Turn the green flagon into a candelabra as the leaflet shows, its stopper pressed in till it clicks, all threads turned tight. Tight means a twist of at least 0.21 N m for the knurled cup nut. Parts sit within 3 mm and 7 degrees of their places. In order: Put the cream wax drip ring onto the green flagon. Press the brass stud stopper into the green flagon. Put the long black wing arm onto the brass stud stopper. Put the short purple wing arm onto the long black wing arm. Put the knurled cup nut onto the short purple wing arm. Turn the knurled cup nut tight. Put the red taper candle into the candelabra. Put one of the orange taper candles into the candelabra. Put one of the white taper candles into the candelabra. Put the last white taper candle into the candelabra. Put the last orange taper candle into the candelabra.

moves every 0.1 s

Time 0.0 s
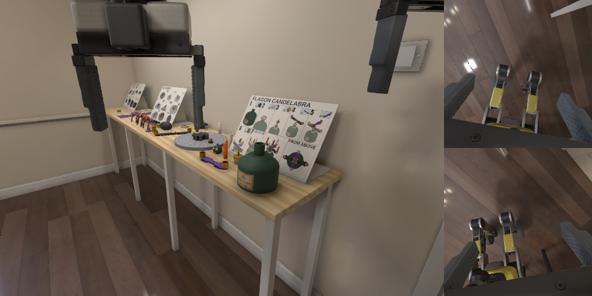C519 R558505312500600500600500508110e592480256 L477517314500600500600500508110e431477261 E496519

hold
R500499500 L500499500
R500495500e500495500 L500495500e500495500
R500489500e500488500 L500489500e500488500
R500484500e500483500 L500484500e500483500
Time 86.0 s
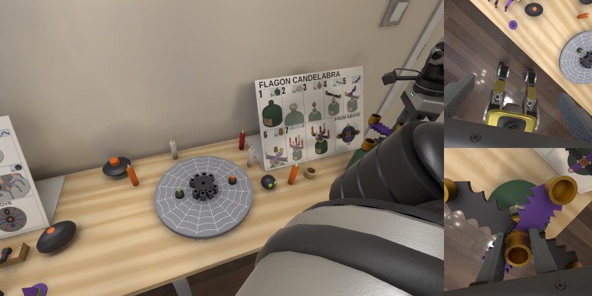C541 R621589365500600500545500589030e605542295 L422508276500600500566500575110e426469206 E452541

R500499501500555500500e499504502
R500499501500555500500
R500499501500555500500e498506503
R500499501500551500500
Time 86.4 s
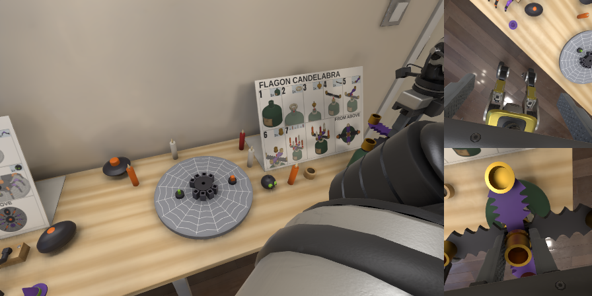C541 R621589365500600500596500527030e605545295 L423508276500600500566500575110e426469206 E452541

R500499501500532500500
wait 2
R500499501500500500500
hold
R500499501500500500510
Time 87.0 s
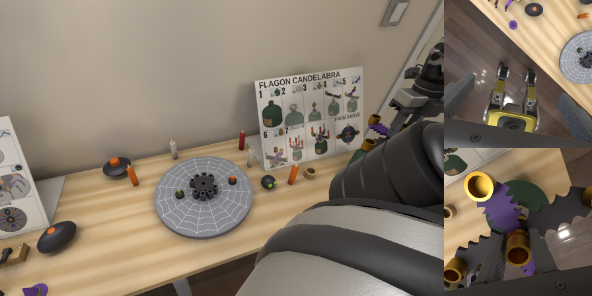C541 R621589365500600500600500508030e605545295 L422508276500600500566500575110e426469206 E452541

hold
hold
hold
R500500499500495500500
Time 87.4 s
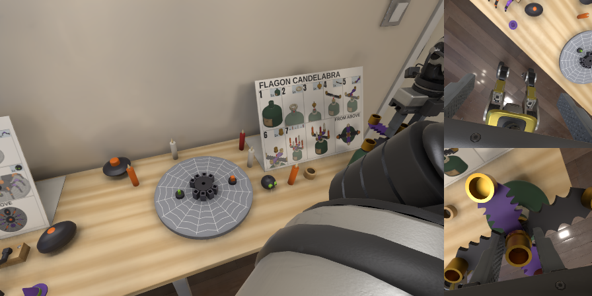C541 R621589365500600500600500508040e604545296 L422508276500600500566500575110e426469206 E452541

R500500499500476500500e501499500
R500500500500457500500
R500500500500448500500e501496500
R500500500500446500500
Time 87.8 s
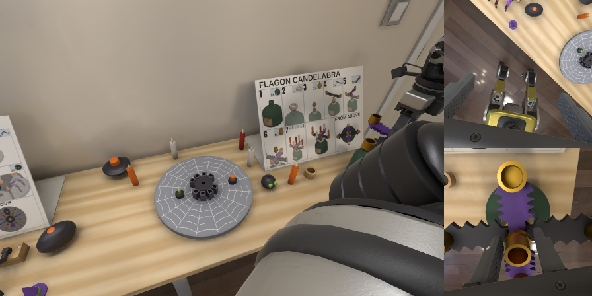C541 R621589365500600500581500559040e605544295 L422508276500600500566500575110e426469206 E452541

R500500500500445500500e501495499
R500500500500445500500
R500500500500445500500e501496500
R500500500500445500500
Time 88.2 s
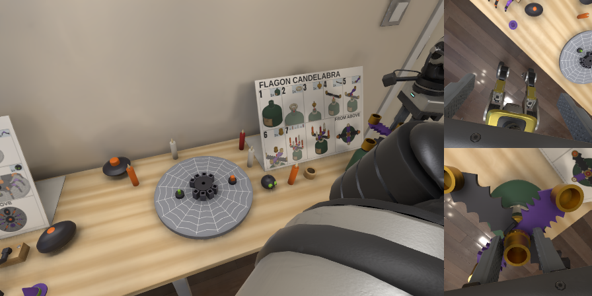C541 R621589365500600500511500599040e605541295 L422508276500600500566500575110e426469206 E452541

R500500500500446500500e500499499
R500500500501446500500
R500500500501445500500
R500500500500445500500e500498499
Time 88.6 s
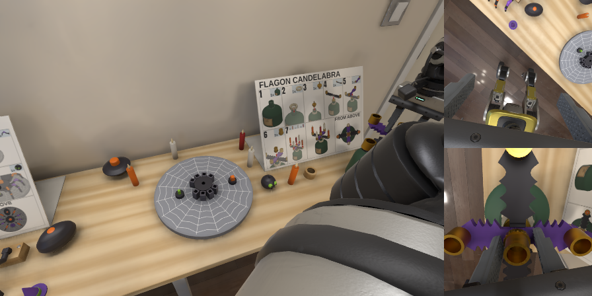C541 R621589365500600500434500575040e606540294 L422508276500600500566500575110e426469206 E452541

R500500500500445500500
R500500500500446500500
R500500500500446500500e500498500
R500500500500445500500
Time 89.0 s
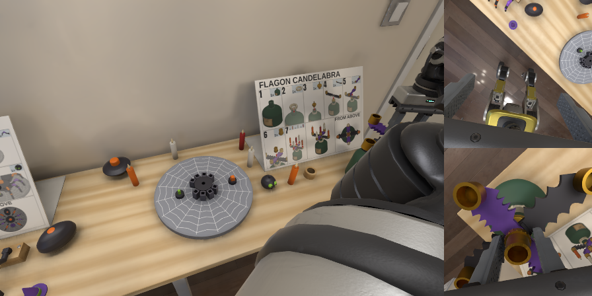C541 R621589365500600500400500503040e606539295 L422508276500600500566500575110e426469206 E452541

R500500500500445500500
R500500500500445500500e500499499
R500500500500445500500
R500500500501446500500
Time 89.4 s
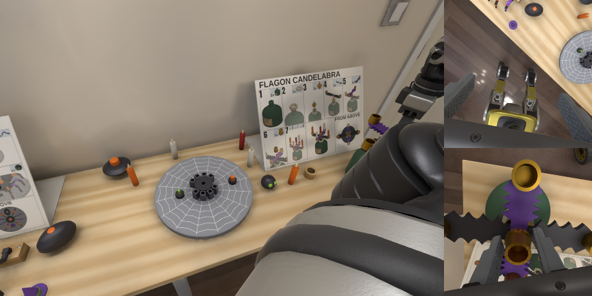C541 R621589365500600500431500428040e606538295 L422508276500600500566500575110e426469206 E452541

R500500500500446500500e500499499
R500500500500445500500
R500500501500445500500
R500500500500446500500e500499500
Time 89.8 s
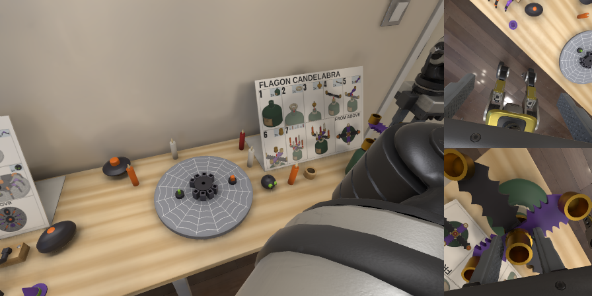C541 R621589365500600500506500400040e606536294 L422508276500600500566500575110e426469206 E452541

R500500500500446500500
R500500500500445500500e500500501
R500500500500445500500
R500500500500449500500
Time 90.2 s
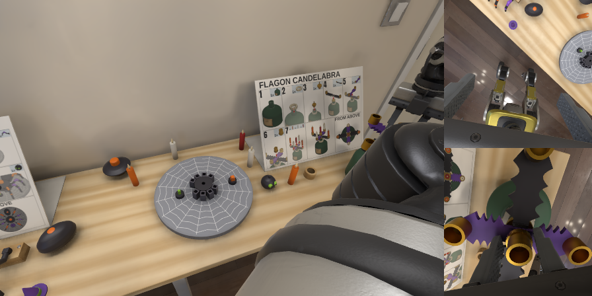C541 R621589365500600500578500437040e606536294 L423508276500600500566500575110e426469206 E452541

R500500500500468500500
R500501500
hold
hold
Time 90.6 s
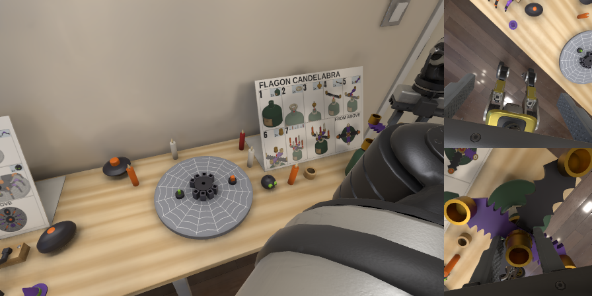C541 R621589365500600500592500461040e606535294 L422508276500600500566500575110e426469206 E452541

R500500500500500500480
Re500503500
hold
hold
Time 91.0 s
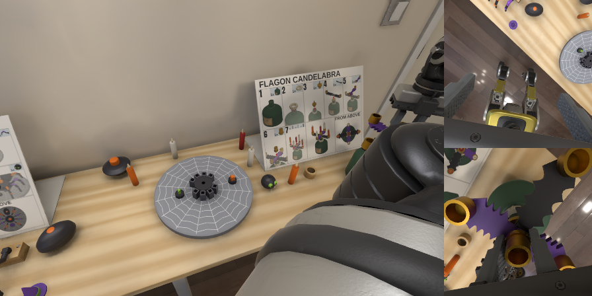C541 R621589365500600500592500461030e606535294 L422508276500600500566500575110e426469206 E452541

R499500500500504500500
R500500500500523500500
R500500500500543500500e500502501
R499500500500553500500
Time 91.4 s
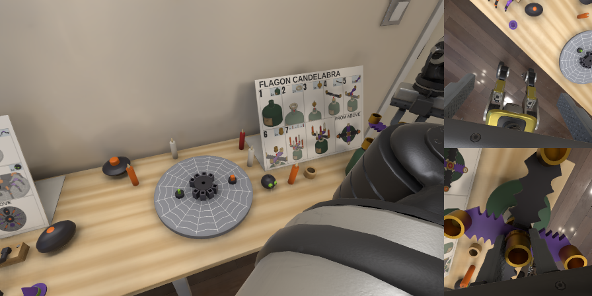C541 R621589365500600500574500433030e606535294 L422507276500600500566500575110e426469206 E452541

R499500500500555500500e500502501
R499500500500555500500
R499500501500554500500e499505500
R499500501500554500500
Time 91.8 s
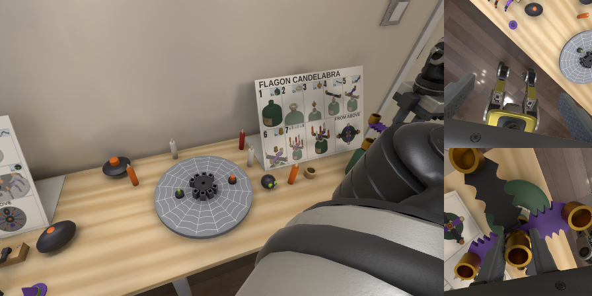C541 R621589365500600500501500400030e606537294 L423508276500600500566500575110e426469206 E452541

R499500501500555500500
R499500501500555500500e500501501
R499500501500555500500
R499500502500554500500e499504501
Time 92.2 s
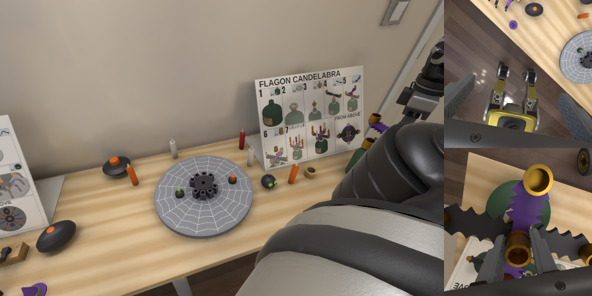C541 R621589365500600500426500432030e606537294 L422507276500600500566500575110e426469206 E452541

R499500502500554500500
R499499502501555500500e499505500
R499499502501555500500
R500499502501555500500
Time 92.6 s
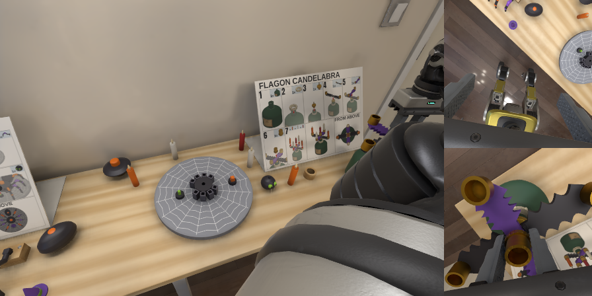C541 R621590365500600500400500508030e606540294 L423509276500600500567500575110e426469206 E452541

R500499502500554500500e499504501
R500499502500554500500
R500499502501555500500
R500499502501555499500e500502501
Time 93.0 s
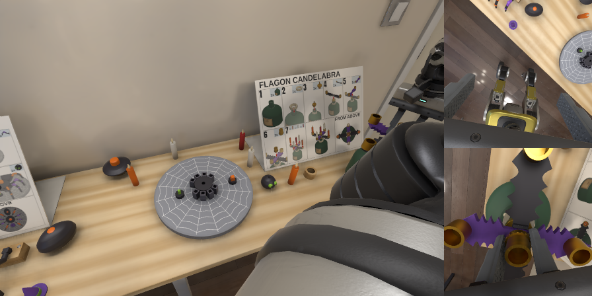C541 R620589365500600500438500579030e606540294 L422508276500600500566500575110e426469206 E452541

R500499502500555499500
R501499502500555500500e498506502
R501499501500555500500
R501499501500555500500
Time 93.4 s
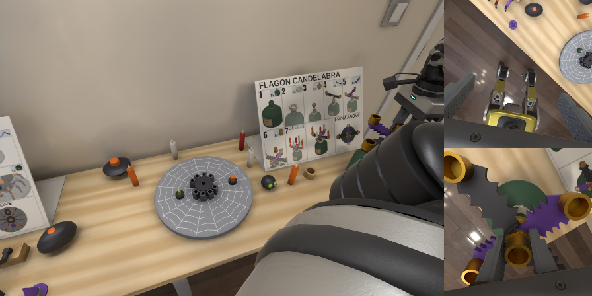C541 R620590365499600500517500599030e605543295 L423508276500600500566500575110e426469206 E452541

R501499501500554500500e499505501
R501499501500554499500
R500499501500555500500
R500499501500555500500e498506501
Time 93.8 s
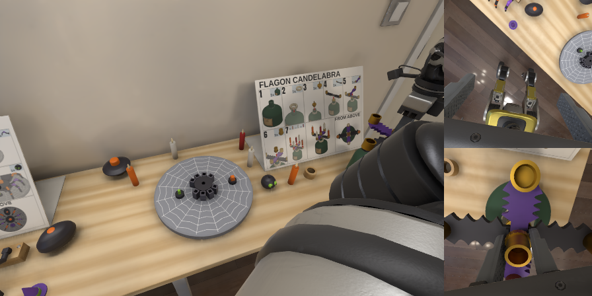C541 R621589365500600500584500555030e605543295 L422508276500600500566500575110e426469206 E452541

R500499500500551500500
R500499500500532500500
hold
R500499500500502500500
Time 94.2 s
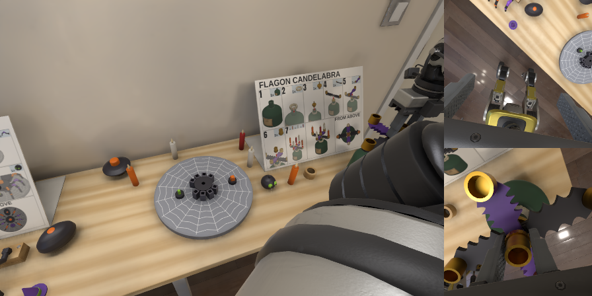C541 R621590365500600500600500509030e605545295 L422508276500600500566500575110e426469206 E452541

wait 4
R500498500
hold
hold
R500498500500500500510
hold
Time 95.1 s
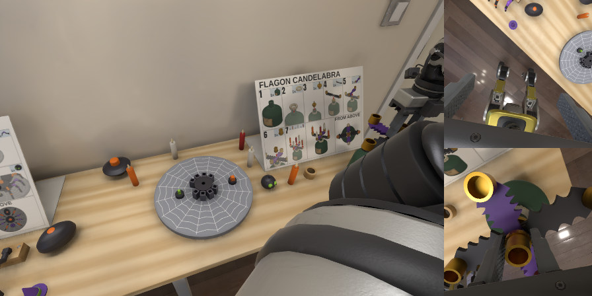C541 R621589365500600501600500509040e605545295 L422508276500600500566500575110e426469206 E452541

hold
R500500500
R500500500500487500500
R500500500500465500500e500499500
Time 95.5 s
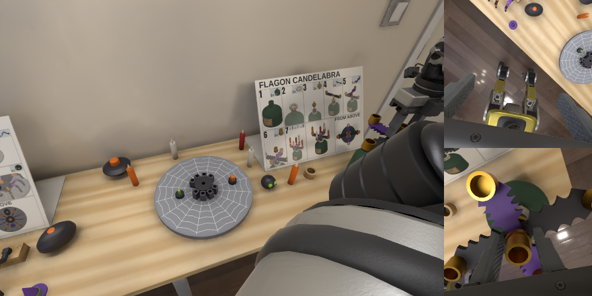C541 R621589365500600500599500516040e605545295 L422508276500600500566500575110e426469206 E452541

R500500500500450500500
R500500500500446500500
R500500500500445500500e501496500
R500500500500445500500
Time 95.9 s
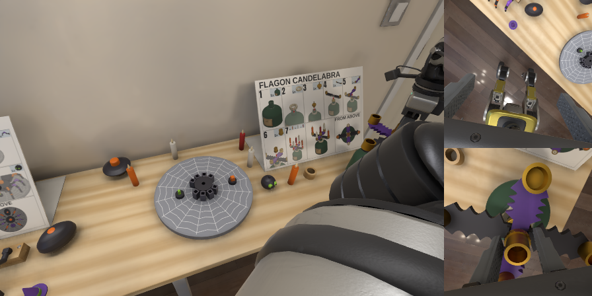C541 R621589365500600500558500581040e605543295 L422508276500600500566500575110e426469206 E452541

R500500500500445500500
R500500500500445500500e500498499
R500500500500445500500
R500500500500445500500
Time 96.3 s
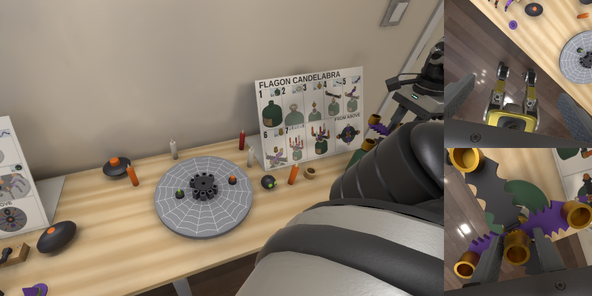C541 R621589365500600500479500598040e605541295 L423508276500600500566500575110e426469206 E452541

R500500500500445500500e500498499
R500500500501445500500
R500500500501445500500
R501500499500445500500e501496500
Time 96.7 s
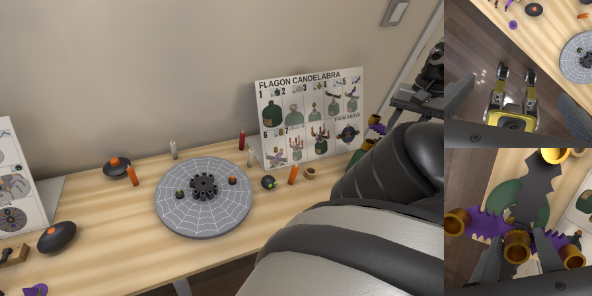C541 R621589365500600500413500550040e606539295 L422508276500600500566500575110e426469206 E452541

R500500500500445500500
R500500501500445500500e500498501
R500500500500458500500
R500501500500480500500
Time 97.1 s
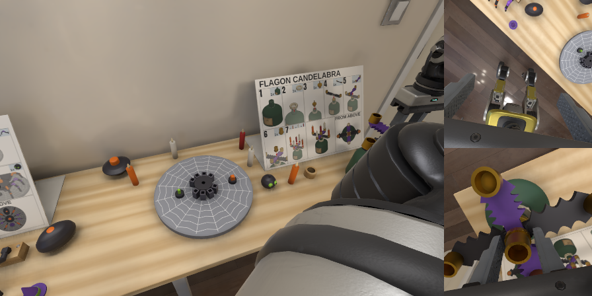C541 R621588365500600500403500477040e606538295 L422507276500600500566500575110e426469206 E452541

hold
hold
R500500500500500500480
hold
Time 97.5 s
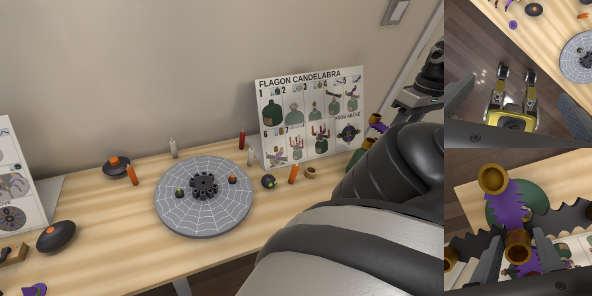C541 R621589365500600500404500472038e606537295 L422507276500600500566500575110e426469206 E452541

hold
hold
R500500500501504500500
R500500500500523500500e499504499
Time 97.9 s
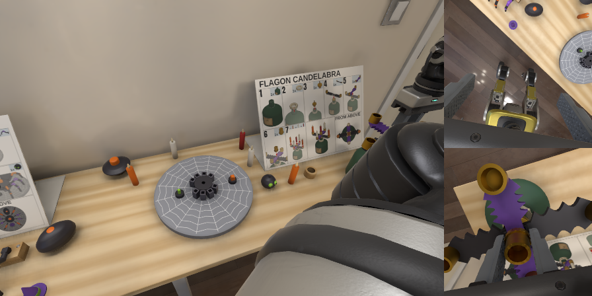C541 R621589365500600500403500474031e606538294 L422507276500600500566500575110e426469206 E452541

R500500500500544500500
R500500500500553500500
R500500500500555500500e500503500
R500500500500555500500
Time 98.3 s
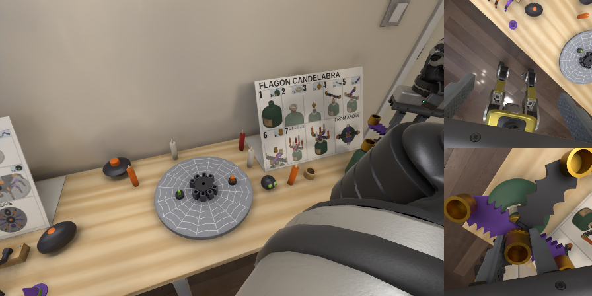C541 R621589365500600500411500546031e606540295 L422508276500600500566500575110e426469206 E452541

R499500500500555500500e500504501
R499500500500555500500
R499499500500555500500e499505501
R499499500500555500500
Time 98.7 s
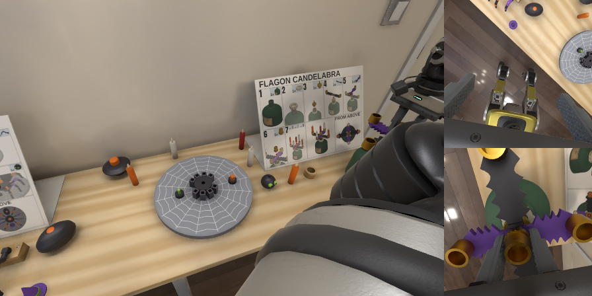C541 R621589365500600500474500597031e605541294 L423508276500600500567500575110e426469206 E452541

R499499501500555500500
R499499501500555501500e499504503
R499499501500555501500
R499499501500555500500e498507502
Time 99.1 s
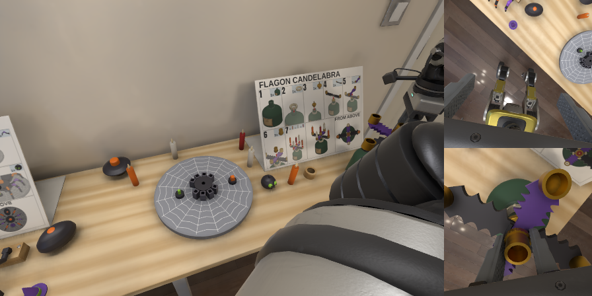C541 R621589365500600500554500584031e605542295 L422508276500600500566500575110e426469206 E452541

R499499502500555500500
R499499502500555501500
R500499501500552500500e499504503
R500499500500533500500
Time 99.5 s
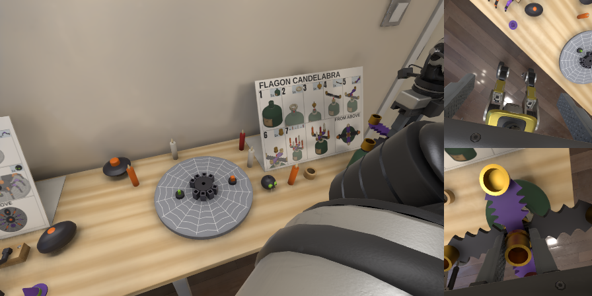C541 R621589365500600500598500520030e605545295 L422508276500600500566500575110e426469206 E452541

R500499500500513500500
hold
hold
R500499500500502500518
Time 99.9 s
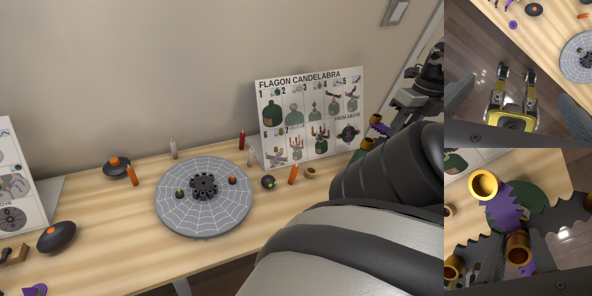C541 R621589365500600500600500510030e605545296 L422508276500600500566500575110e426469206 E452541

hold
hold
R500500500500500500500
R500498500
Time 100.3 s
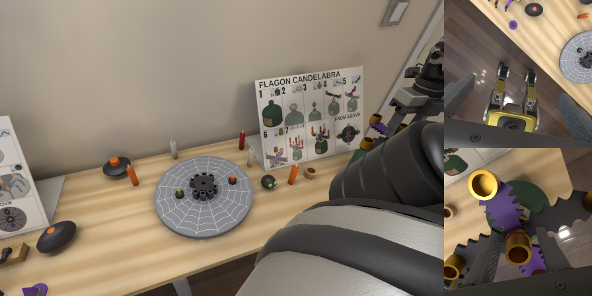C541 R621589365500600500600500509048e605545296 L422508276500600500566500575110e426469206 E452541

R499483500
R497468499500498500500
R490466498502487500500e504483496
R482472497503476500497e506478489
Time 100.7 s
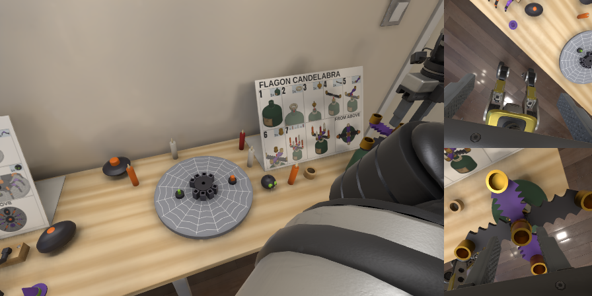C541 R619578365500600501599500517048e605540295 L422508276500600500566500575110e426469206 E452541

R474484495503469501500e506481486
R468496494503465502497e505489484
R466501494503464503500e503501488
R465502493503464503500
